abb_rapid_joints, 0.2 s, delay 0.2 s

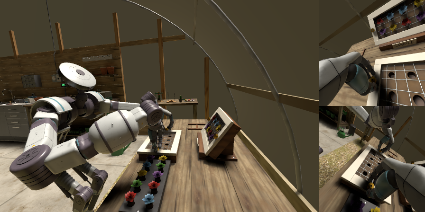R joints 107 49 -58 94 106 -83 -46, 753 -197 85, 1 0 -100, 3 100 0, 21, tips 22 37 154, 34 78 155, 9 78 155. L joints 109 37 -63 115 45 -114 88, 751 125 86, 0 -1 -100, -86 -51 1, 23, tips 21 -38 153, 34 -84 155, 9 -79 154. Torso joints 292. Base. Camera 951 -925 445, -22 96 -18, 98 21 -6
T_ROB_R: MoveAbsJ [107.4,49.1,-57.6,93.8,105.8,-82.9,-46.1], vmax, fine, tool0;
T_ROB_R: g_MoveTo 20.8;
T_ROB_R: Set_thumb [21.6,37.0,153.9];
T_ROB_R: Set_index [33.9,78.0,154.8];
T_ROB_R: Set_middle [8.5,78.5,154.7];
T_ROB_L: MoveAbsJ [108.6,37.2,-62.8,114.6,44.6,-113.8,88.4], vmax, fine, tool0;
T_ROB_L: g_MoveTo 22.6;
T_ROB_L: Set_thumb [21.5,-38.3,153.2];
T_ROB_L: Set_index [33.8,-83.9,154.6];
T_ROB_L: Set_middle [8.9,-78.7,154.4];
Set_torso [291.7];
Set_base [0.0,0.0,0.0];

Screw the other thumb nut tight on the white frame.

T_ROB_R: MoveAbsJ [106.9,53.8,-58.8,102.9,93.3,-72.6,-17.3], vmax, fine, tool0;
T_ROB_R: g_MoveTo 3.4;
T_ROB_R: Set_thumb [22.9,52.2,149.6];
T_ROB_R: Set_index [32.6,72.0,152.6];
T_ROB_R: Set_middle [8.5,73.6,152.1];
T_ROB_L: MoveAbsJ [108.0,43.4,-61.9,116.8,49.8,-96.3,65.8], vmax, fine, tool0;
T_ROB_L: g_MoveTo 0.0;
T_ROB_L: Set_thumb [24.2,-66.6,143.1];
T_ROB_L: Set_index [31.6,-67.9,150.6];
T_ROB_L: Set_middle [8.0,-65.7,149.3];
Set_base [0.1,0.0,0.0];
